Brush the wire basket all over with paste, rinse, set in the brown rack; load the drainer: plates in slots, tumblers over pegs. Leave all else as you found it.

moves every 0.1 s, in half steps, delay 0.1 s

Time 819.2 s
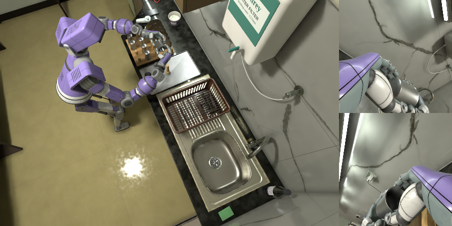C570 R476800487462500592592500538047t514514624i524576625m506576625r490543556e412834402 L471800497538500408408500462052t515487625i524419626m506421625r490460566e360809554

Lt500490500i500511500m500507500
Lt500502500i500506500m500505500
Lt500499499i499502499m500502499
R500500500 Lt501493499i499503499m500504499r500500498
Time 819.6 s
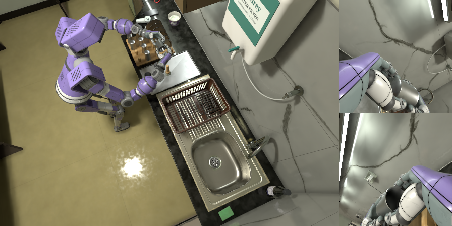C570 R476800487462500592592500538047t514514624i523576625m506576625r490543556e412834402 L471800497538500408408500462043t515485625i524428626m506427626r490460566e360809554

Lt501485498i499504499m500505498r500500497
Lt501485498i500505499m500506498
Lt501484497i499507499m500509498r500500497
Li499508499r500500497
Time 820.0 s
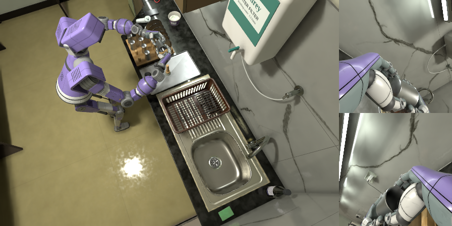C570 R476800487462500592592500538047t514514624i523576625m506576625r490543556e412834402 L471800497538500408408500462040t515482624i524428625m506427625r490460563e360809554

hold
Lr500499497
hold
hold
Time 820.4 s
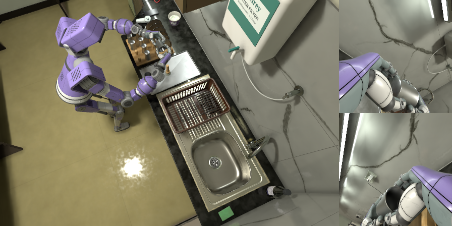C570 R476800487462500592592500538047t514514624i523576625m506576625r490543556e412834402 L471800497538500408408500462040t515483624i524428626m507427625r490459559e360809554

Lr500499497
hold
hold
hold
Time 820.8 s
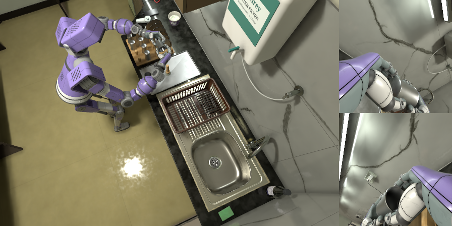C570 R476800487462500592592500538047t514514624i523576625m506576625r490543556e412834402 L471800497538500408408500462040t515483624i524428626m507427625r490458557e360809554

Rt500508500i500496500m500497500
Rt499500500i500499500m500499500
Rt500499500i500501500m500501500
Rt500499500i500502500m500502500
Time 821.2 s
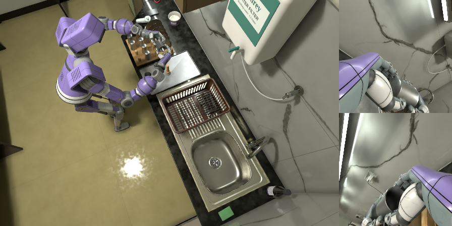C570 R476800486462500592592500538049t514512624i524577626m506576625r490543556e412834402 L471800497538500408408500462040t515483624i524428626m507427625r490458556e360809554

Rt500499500i500503500m500503500
Rt500498500i500503500m500503500
Rt501492500i500509500m500509500r500499504
Ri500509500m500509500r500499505
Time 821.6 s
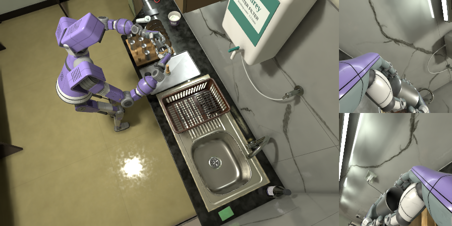C570 R476800487462500592592500538056t514510624i524581626m506581625r490542557e412834402 L471800497538500408408500462040t515483624i524428626m507427625r490458556e360809554

Rt501495500r500499505
Rt500499500r500499505
Rr500499505
Rr500499504 Lt500485498r500499499
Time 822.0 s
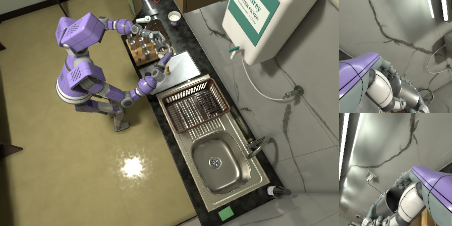C570 R476800487462500592592500538068t515505624i524588626m506588625r490541564e412834402 L471800497538500408408500462040t515483624i524428626m507427625r490458556e360809554

R501500496e497500504
R505500489 L500500502
R507502477 L495500511
R510504463498500498500 L489500526502502500500
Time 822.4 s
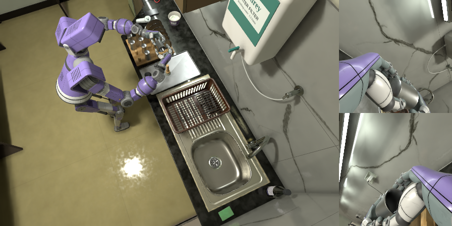C570 R477800484462500592592500538068t515505624i524588626m506588625r490540566e411834402 L471800498538500408408500462040t514483624i524429626m507427625r490457555e359810554

R497506456493498493500 L483500538510504499500
R473514459486496486500 L477504543520508498500
R451522466480492482500 L474504537526512497500
R444524471477492479500 L471506530532516498500
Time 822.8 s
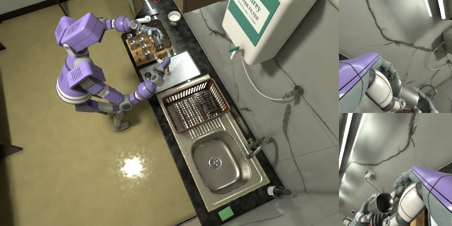C570 R472803475460512591591496541068t515505624i524588626m506588625r490540566e409835393 L466801506533511406406506467040t514483624i524429626m507427625r490457555e355811555

R442526475475490477500 L469506524536518498500
R449526480475490477500 L468508518534518496500
R455526481473490477500 L465510512534518496500
R462526483473490477500 L463512509534518496500
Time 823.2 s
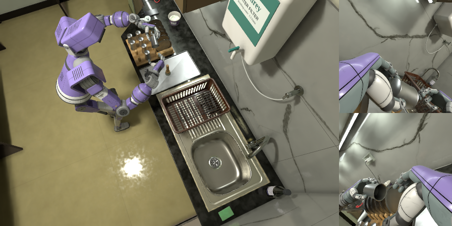C570 R461810470459536584587489548068t515505624i524588626m506588625r490540566e405834383 L459804511522534409403515482040t514483624i524429626m507427625r490457555e352807558

R466526482473490477500 L460510505536518496500e485472522
R472524485475490477500 L460512503536518496500e486472520
R478522487473488477500 L460514501534520498500e486476516
R482522488473488479500 L460512499534520498500
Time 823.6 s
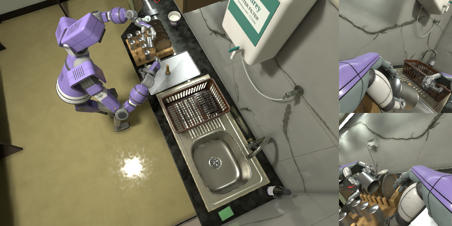C570 R454816467461559571581485557068t515505624i524588626m506588625r490540566e406832376 L450807512511557419402520501040t514483624i524429626m507427625r490457555e349801562

R484522488473490479500 L459514497534520496500
R487520490473490479500 L459514497534518496500
R489520491473490479500 L457516495536518496500
R493518491473490479500 L459516495534520496500
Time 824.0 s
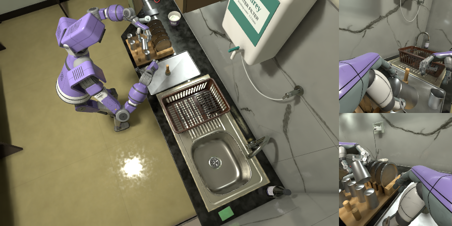C570 R451822464467577554574485566068t515505624i524588626m506588625r490540566e409828372 L440811512503576435404521520040t514483624i524429626m507427625r490457555e345797565

R493516491473490479500 L461516497534520496500t502484497i500506498m499509497
R493516491473490479500 L461516497534518496500
R495516491473488479500 L459516497534518496500
R495514491473488479500 L462518499534518496500
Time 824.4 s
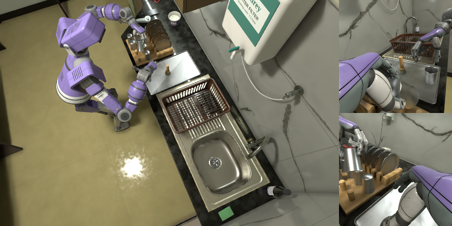C570 R450826461477591534566489574068t515505624i524588626m506588625r490540566e413823370 L431816512498590457409517538040t515483624i524429625m506428625r490457555e342794567

R493512491473490479500 L464518502534518496500
R491510489471490479500 L464518502536518496500
R490510487473490479500 L466518504536518496500
R490508487473490479500 L471518508536516496500
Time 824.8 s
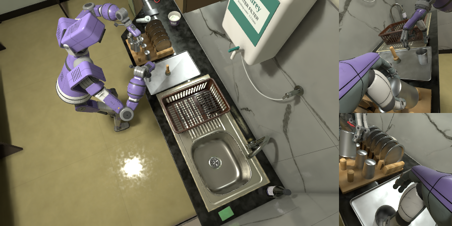C570 R449829457490599514559495581068t515505624i524588626m506588625r490540566e417820370 L424820514498598482416508553040t515483624i524429625m506428625r490457555e340791568

R491506489478490483500 L475516509530514496500
R493504493484492488500 L481512508522512497500
R495504495491496493500 L489506505514506498500
R498502498496498497500 L496502502506502499500
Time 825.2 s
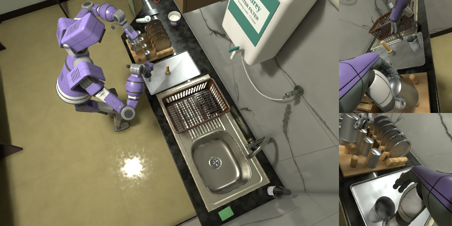C570 R448830455499600501554500584068t515505624i524588626m506588625r490540566e419818371 L419823516500600500420500560040t516483624i524429625m506428625r490457555e339789569

hold
Lt500485497i499506499
L500500500
R500504500 L500506498502500498500
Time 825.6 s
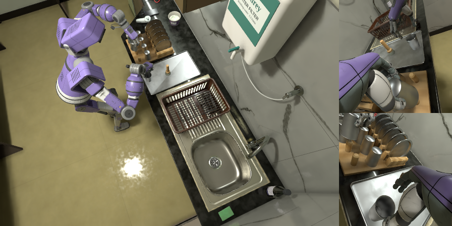C570 R448830455500600500553500585068t515505624i524588626m506588625r490540566e420817371 L419823516500600500420500561040t515483624i524429625m506428625r490457555e339789569

R500512500 L502518498503500496500
R498526500 L501536496505500495500
R498542502 L501554496506500497500e494512497
R500548502e475520495 L502560498504500498500
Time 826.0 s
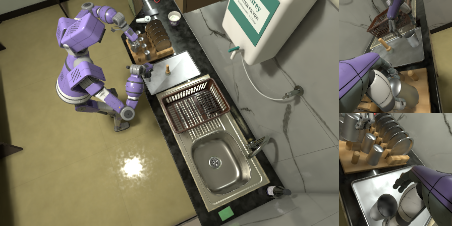C570 R448835455500600500553500585068t515505624i524588626m506588625r490540566e417819370 L420830515503600504420500561040t515483624i524429625m506428625r490457555e338792568

R500548500 L500560500
R500536500 L500546500
R500522500 L500526500
R500512500 L500514500
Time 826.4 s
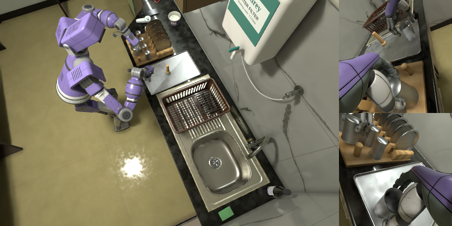C570 R448843455500600500553500584068t515505624i524588626m506588625r490540566e413822369 L420840516503600504420500561040t515483624i524429625m506428625r490457555e336795567

L500504500
hold
hold
Rt500505500i500495500m500494500 Lt500492499i500503500m500504499
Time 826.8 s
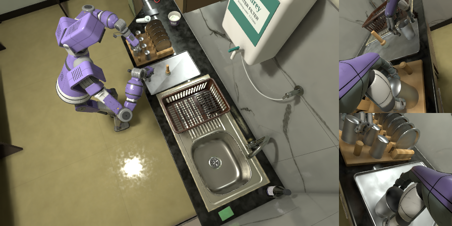C570 R448844455500600500553500584068t515505624i524588626m506588625r490540566e413822369 L420841515503600504420500561040t515483624i524429625m506428625r490457555e336795567

Rt500511500i500489500m500489500 Lt499500500i500501500m500501500
Rt500511500i500489500m500488500 Lt500501500i500499500m500499500
Rt500511500i500488500m500489500 Lt500502500i500498500m500498500
Rt500509500i500499500m500495500 Lt500501500i500497500m500497500
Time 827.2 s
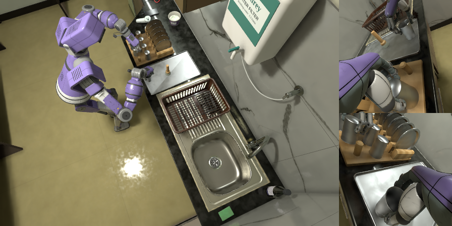C570 R448844455500600500553500585048t515514625i524578626m506577626r490540566e413822369 L420841516503600504420500561044t515485624i524427625m506426625r490457555e336795567

Rt500501500i500499500m500499500 Lt500502500i500497500m500497500
Rt501508499i499497499m500498499r500500499 Lt500507500i500490500m500491500r500502504
Rt501512498i499492499m500494498r500500497 Lt500508500i500489500m500489500r500503506
Rt501514498 Lt500506500r500502508
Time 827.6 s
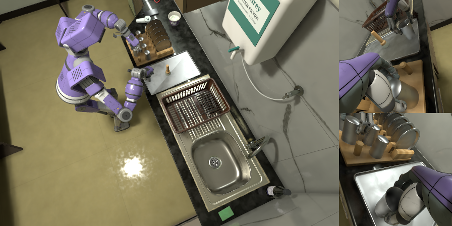C570 R448844455500600500553500585047t515515625i524577625m506576626r490540565e413822369 L420841516503600504420500561057t515491624i524418625m506418626r490459559e336795567

Rt501515498i499490499m500491498r500500497 Lt500502500
Rt501515498r500500497 Lr500500504
Lr500500503
Rr500500497 Li499499500
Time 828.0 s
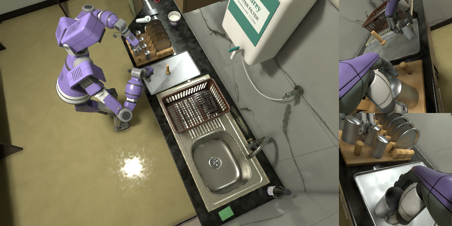C570 R448844455500600500553500584046t515515625i524576626m506575625r490540561e413822369 L420841516503600504420500561064t515493624i524415625m506414625r490460565e336795567

hold
Rm500493498r500501497 L500496500
L500486500
R500492500 L500468500498500500500
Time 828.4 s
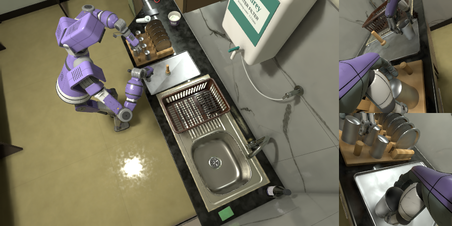C570 R448844455500600500553500585046t515515625i524576626m506575625r490541558e413822369 L420839516503600504420500561064t515493624i523414625m506414625r490460566e336795567

R500476500r500501499 L500446500496500500500
R500454500 L502442502490498499500
R500430500 L506454503478494499500
R500422500502502502500r500501499 L511468507470490500500
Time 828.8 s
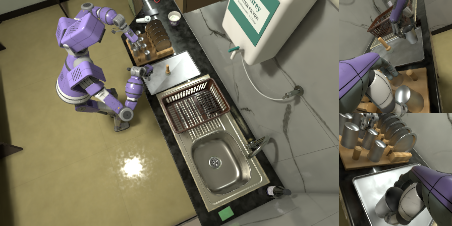C570 R448834455500600500554500584046t515515625i524576626m506575625r490542557e417820370 L421829515504600495419506559064t515493624i523414625m506414625r490460566e336791568

R502430500507502505500 L517474510466488500500
R504446498516504512500 L523474509464486500500
R503466496524506517500 L529474508462486501500m501500500
R503480496529508521500 L535474508462486501500
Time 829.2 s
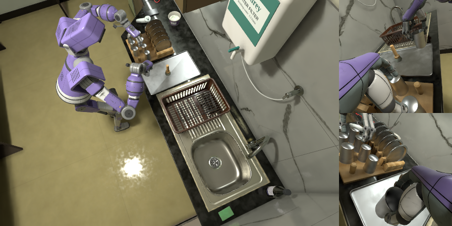C570 R448822455492599511556495583046t515515625i524576626m506575625r490543556e419817370 L425823516505595470414519547064t515493624i523414625m506414625r490460566e334792568

R508484499531508522500 L539472507464484502500
R510484501531508522500 L541472507464482504500
R510486503531510520500 L543474509464482504500
R511486507531510520500 L545474507464484502500e521512493
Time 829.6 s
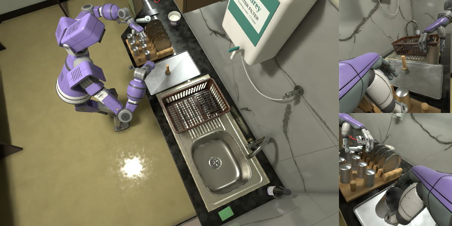C570 R449819456479591534563486576046t515515625i524576626m506575625r490543556e414821367 L434816517508584446408528529064t515493624i523414625m507414625r490460566e338795567

R513488510531510520500 L545474505464484504500
R518488512531510522500 L547474504464482504500
R518488514531510522500 L547476504465482506500
R520488518531510522500e483530528 L545478503465482506500
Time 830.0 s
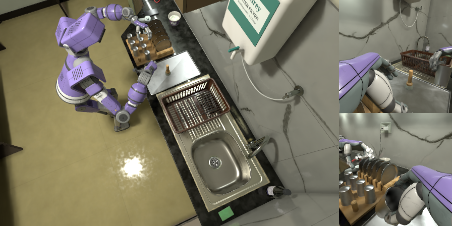C570 R452815460468576556571480567046t515515625i524576626m506575625r490543556e409826370 L445810517513567427405529510064t515493624i523414625m507414625r490460566e343798565

R523488521529510523500e486530536 L542478501466482506500
R525488527529510523500e490526537 L540482501466482506500
R528488529529510523500 L540482499465482506500
R530488533529510525500 L538486497465484506500
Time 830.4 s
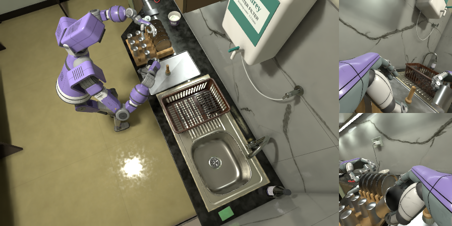C570 R457812466462556573579479558046t515515625i524576626m506575625r490543556e407831378 L454805517520547414403524491064t515493624i523414625m507414625r490460566e348802562

R533484536527512525500 L536486496465484506500
R535484538527512525500 L532488494465484506500
R537484540527510527500 L527490493463484507500
R538482544526510529500 L523494489463484507500
